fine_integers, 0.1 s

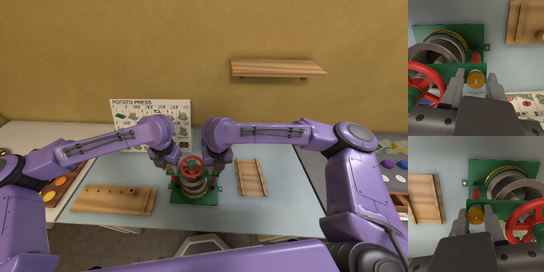R 367 -76 199, 0 0 -100, -6 100 0, 28. L 393 92 199, 0 0 -100, 35 93 0, 39. Base. Head -6 49. Camera 128 -9 669, 66 -7 -75, -11 -99 0
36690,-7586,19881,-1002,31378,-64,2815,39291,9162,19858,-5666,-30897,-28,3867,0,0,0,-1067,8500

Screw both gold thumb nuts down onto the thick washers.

36605,-7563,19873,9151,30051,-71,1995,39274,9252,19901,4569,-31065,-32,3867,-3,2,0,-1052,8501
